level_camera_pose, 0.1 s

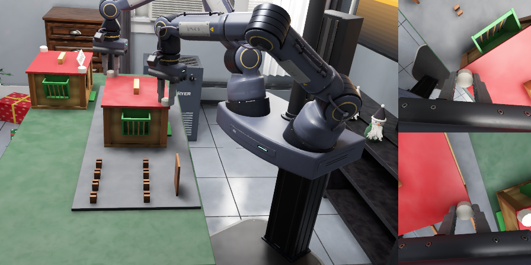R -274 484 1369, 0 100 0, -99 0 14, 28. L -61 483 1151, 0 100 -1, -85 1 53, 28. Base. Camera 660, 4 45 89, 100 -8 0
R431621592500600500401500514028 L485621538500600499415501553028 B500500500

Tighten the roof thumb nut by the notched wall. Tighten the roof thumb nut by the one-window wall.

R431621592500600500420500560000 L484620538501600499448501585000
